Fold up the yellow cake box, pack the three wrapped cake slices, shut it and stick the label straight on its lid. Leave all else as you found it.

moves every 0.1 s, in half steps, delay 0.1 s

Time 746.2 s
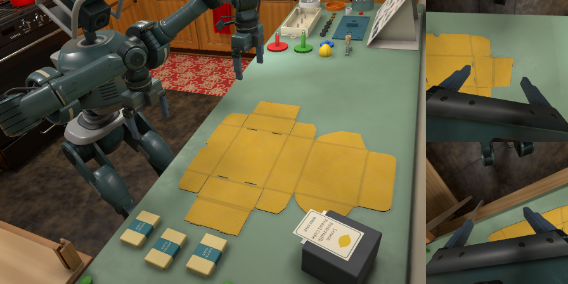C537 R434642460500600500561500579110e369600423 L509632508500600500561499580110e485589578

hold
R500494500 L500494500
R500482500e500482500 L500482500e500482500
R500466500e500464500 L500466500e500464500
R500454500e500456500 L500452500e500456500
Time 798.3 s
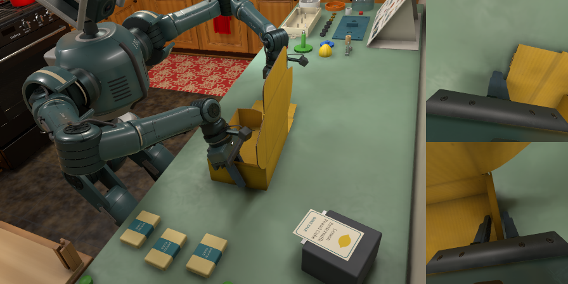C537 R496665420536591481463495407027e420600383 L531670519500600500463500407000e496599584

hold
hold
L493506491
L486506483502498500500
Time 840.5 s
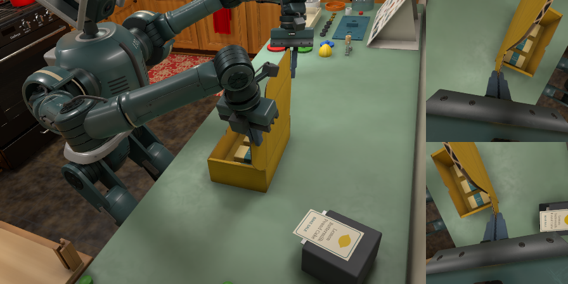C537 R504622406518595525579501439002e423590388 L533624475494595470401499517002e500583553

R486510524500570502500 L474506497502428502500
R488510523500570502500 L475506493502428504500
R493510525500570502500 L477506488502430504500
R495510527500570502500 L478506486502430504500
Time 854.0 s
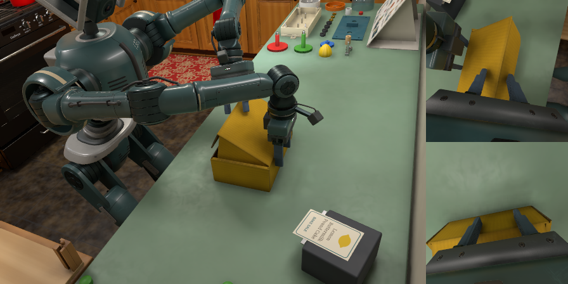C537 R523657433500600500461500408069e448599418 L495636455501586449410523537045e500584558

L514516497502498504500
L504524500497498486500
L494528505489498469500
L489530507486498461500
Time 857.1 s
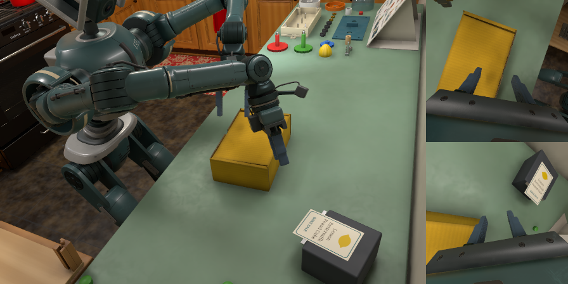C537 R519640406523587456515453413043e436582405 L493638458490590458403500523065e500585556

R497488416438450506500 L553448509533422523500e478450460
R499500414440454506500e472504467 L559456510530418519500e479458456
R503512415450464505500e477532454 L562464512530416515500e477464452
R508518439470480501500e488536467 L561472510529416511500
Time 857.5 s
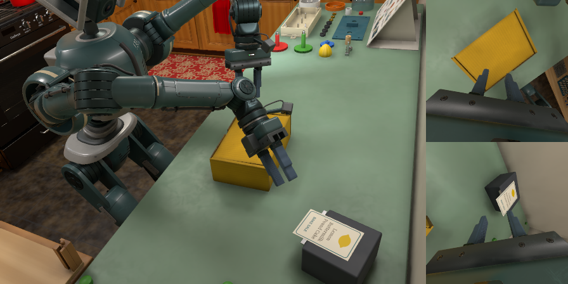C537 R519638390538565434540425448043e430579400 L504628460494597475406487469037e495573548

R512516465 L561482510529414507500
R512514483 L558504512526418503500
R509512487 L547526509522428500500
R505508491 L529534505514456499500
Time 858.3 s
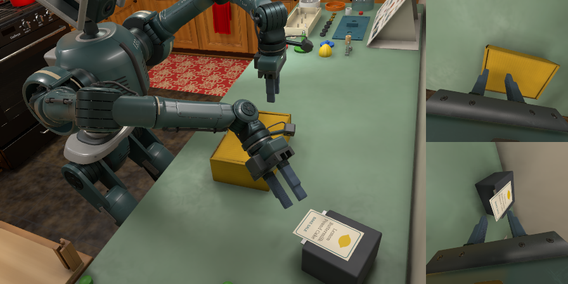C537 R522643379543557430545419462043e430586396 L521631463500600500462500408037e492572532

L500508500
hold
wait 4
R498498500
hold
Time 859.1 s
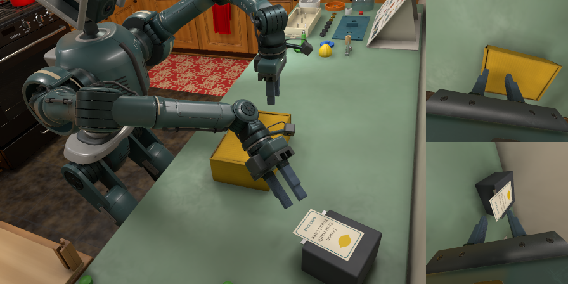C537 R522643379543557430545419462043e430586396 L521633463500600500462500408037e492572532

hold
hold
R508510483e501518494
R517520468e505536489
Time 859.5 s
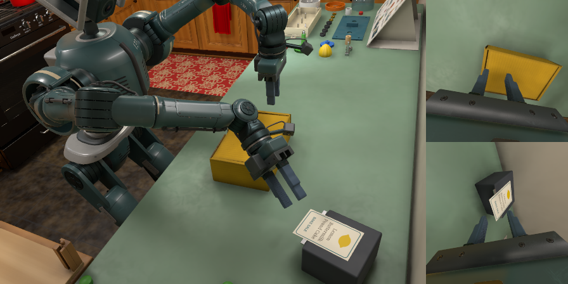C537 R521643379543557430545419462043e430586395 L521633463500600500462500408037e492572532

R519524466e507536493
R517520472500498500500e510522501
R512514483e506514501
R507510489
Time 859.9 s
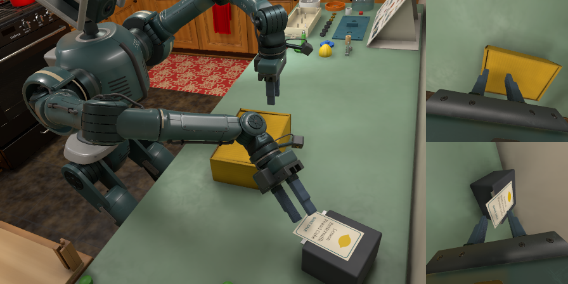C537 R526648371544557430545419462043e431592394 L521633463500600500462500408037e492572532

R503504494
hold
hold
R500500500500500500460
R500500500500500500460
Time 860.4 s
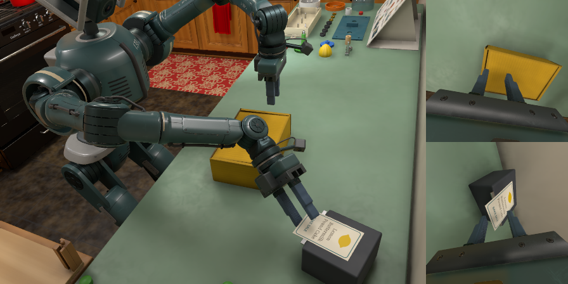C537 R526649370544557430545419462043e431594394 L521633463500600500462500408037e492572532

R500500500500500500462
hold
hold
hold
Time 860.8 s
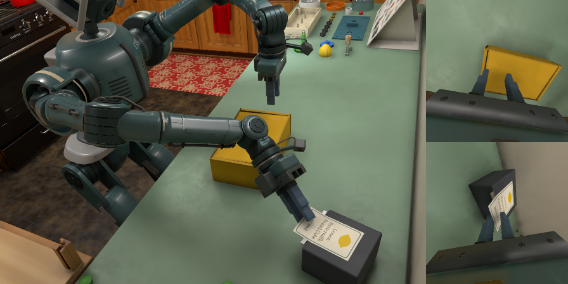C537 R526649370544557430545419462016e431594394 L521633463500600500462500408037e492572532

hold
R494516505
hold
R494514505503500506500
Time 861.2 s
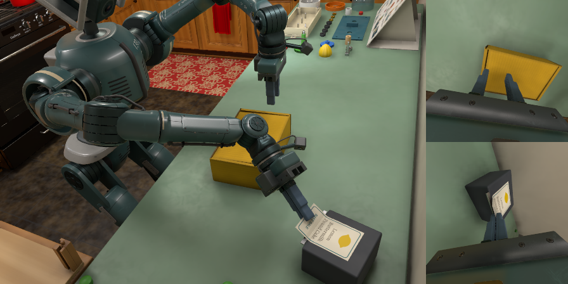C537 R527647370545555430543418463000e431593394 L521633463500600500462500408037e492572532

R496512504
R496506502
R498502502
R498496502
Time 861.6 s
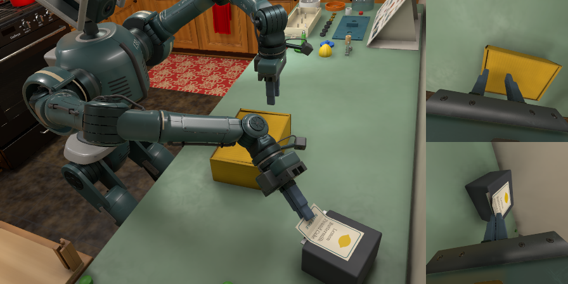C537 R527647370545555430543418463000e431593394 L521633463500600500462500408037e492572532

R498488502
R498478502
R496472502
R496466502
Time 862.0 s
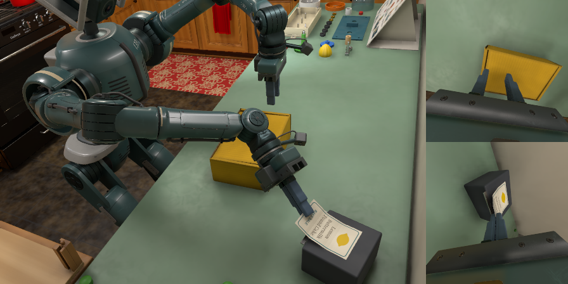C537 R526644370544557430545419462000e431592395 L521633463500600500462500408037e492572532

R496460502
R494456505
R482452520504496498500
R462450544507490491500
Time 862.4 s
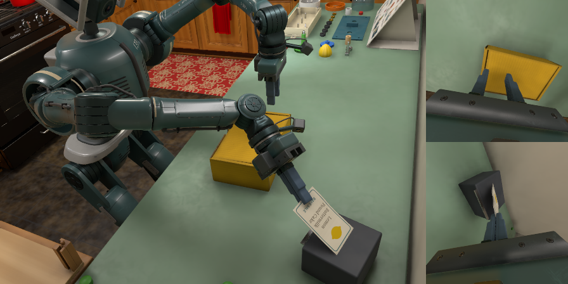C537 R525634372544557431545419462000e429588394 L521633463500600500462500408037e492572532

R449458568509486489500
R444474584511484491500
R448488594509484493500e458474484
R452494600506484495500e476476497
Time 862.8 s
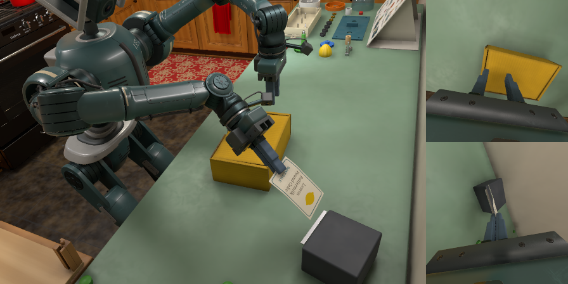C537 R514626387555558440543419462000e418581388 L521633463500600500462500408037e492572532

R456496601502486498500e490480505
R462498602500486500500e503480514
R467498604496486502500
R471496606494488505500
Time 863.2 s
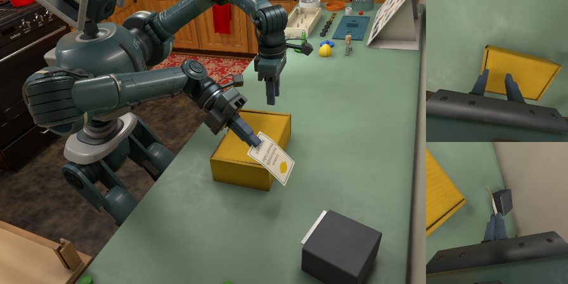C537 R504625409563557447546418466000e414576389 L521633463500600500462500408037e492572532

R475498605495490507500
R481496605493492507500
R483498604491496507500e554472571
R487502604491498507500e557476583
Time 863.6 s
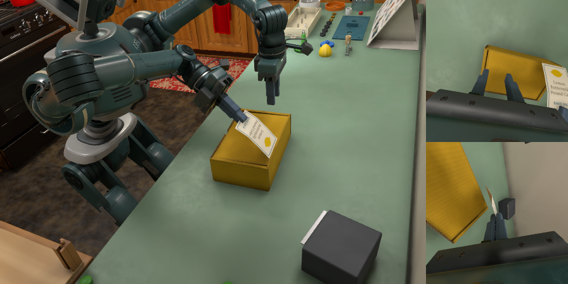C537 R499624433564557449552419474000e423571399 L521633463500600500462500408037e492572532

R492510579492500505500
R498518536
R499518506
R500514496
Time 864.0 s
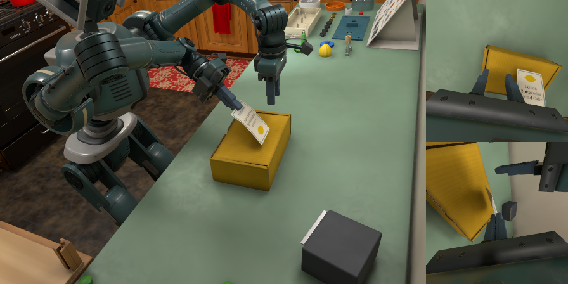C537 R497627447562557446554419478000e432568412 L521633463500600500462500408037e492572532

R500508498
L500500500
hold
hold
R498518502
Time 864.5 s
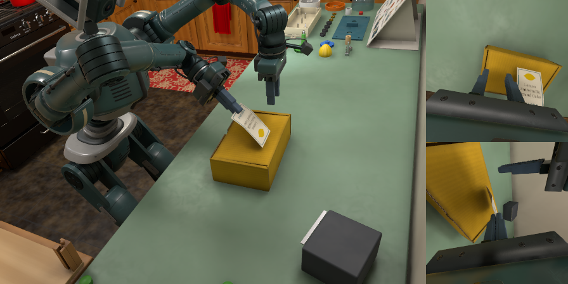C537 R497628446563557446554419478000e433569412 L521633463500600500462500408037e492572532

R496536502
R488544505
R481544508
R481542508
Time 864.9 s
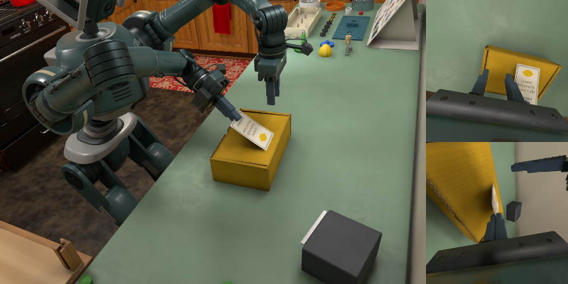C537 R496635447563557446554419478000e435572413 L521633463500600500462500408037e492572532

R488538505
R494530503
R498522500
R498514500
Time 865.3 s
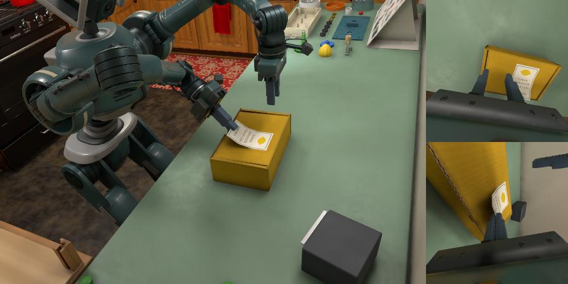C537 R493643448563556446554419478000e438576414 L521633463500600500462500408037e492572532

R500508500
hold
hold
hold
L487512469
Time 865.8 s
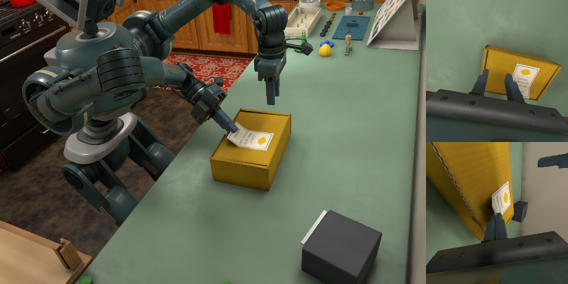C537 R493645448563557446554419478000e439577414 L521633463500600500462500408037e492572532

L472522441
L466528429
L469526431
L469528431
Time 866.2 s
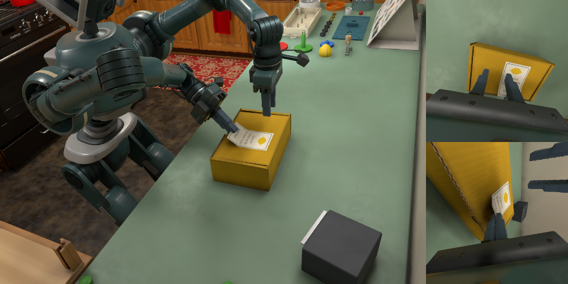C537 R493645448563557446554419478000e439577414 L516637453500600500462500408037e490575523

L469530435
L482538460500498500500
L495544488
L502538500
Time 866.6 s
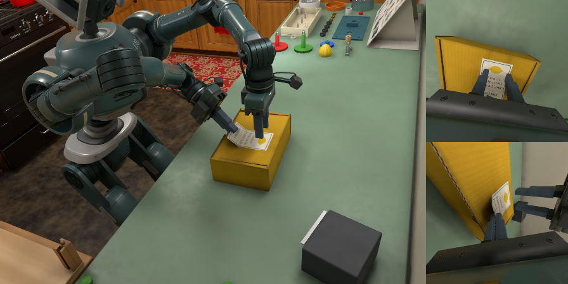C537 R493645448563557446554419478000e439577414 L510643440500600500462500408037e487581511

L502528500
L500522500
R500500500500500500514 L500518502
L500514502
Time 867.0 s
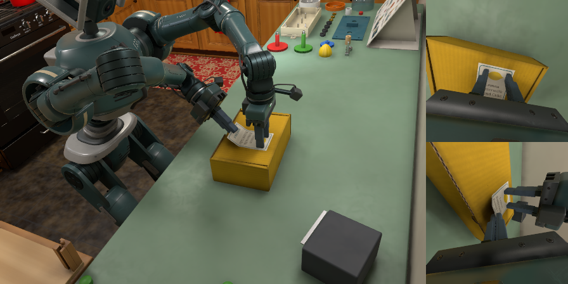C537 R493645448563557446554419478000e439577414 L510650440500600500462500407037e488584510

R502500500
R504496498
R502494500
R489486511
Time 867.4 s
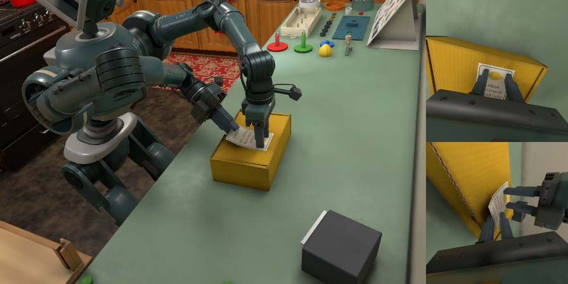C537 R493644448563556446554419478014e439577414 L510650440501600500462500407036e488584510

R473478515502500502500 L500512502
R441472490510506515500 L500502502
R420472450517512528500 L494490505e494484505
R416480426522510540500 L469484513e496466519
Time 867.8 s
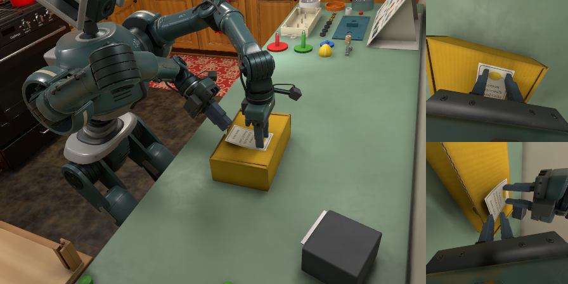C537 R486640448559561447557422474014e436574411 L510650440500600500462500407036e488584511

R419488416527504549540 L448486520e501462530
R421494414532498553540 L459504516
R420498412534492553540 L481520508
R421500414537488546540 L494522503
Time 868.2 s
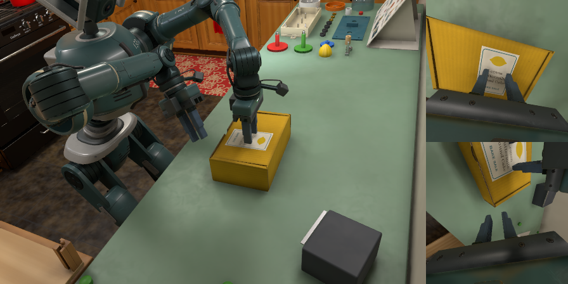C537 R471637433536583457576447461022e413575388 L503648443500600500462500407037e488578515

R419502416540488540500 L500516500
R417506416541494530500e373560455 L500516500
R425510421539500522500e384554472 L500514500
R455508450523502512500 L498502502
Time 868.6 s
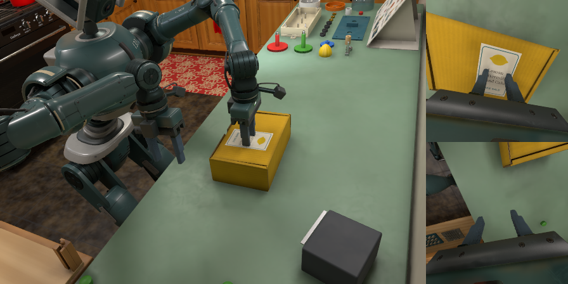C537 R450637411506599489590490458062e385587374 L502650444501600500462500407037e488578515

R486504481507502505500 L492490505
R500500498 L469484513
L448486522
R500500500500500500500 L457504517
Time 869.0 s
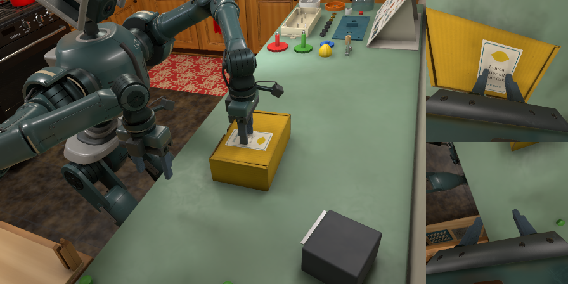C537 R445638405500600500590500457066e377592372 L499649445500600500462500407037e488576517

L483520506
L496522502
L498516500
L498514500
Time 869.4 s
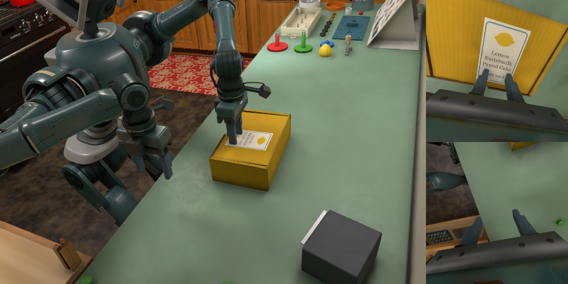C537 R445638405500600500590500457066e377592372 L493651447500600500462500407037e488574519

hold
hold
hold
L498500500500500502530
L499482506500504502500
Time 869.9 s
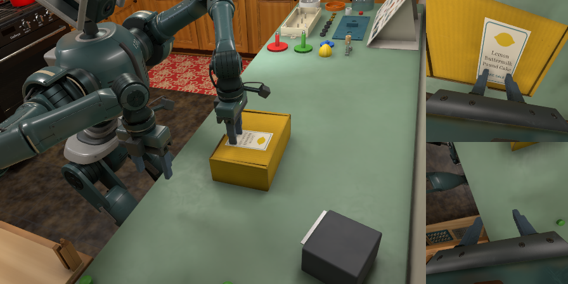C537 R444638405500600500590500457066e377592372 L493651447501600500462500407037e487574519

L505456530500522502500
L508438559500544500500
L511452585500556500500
L512474599500562500500e519484603
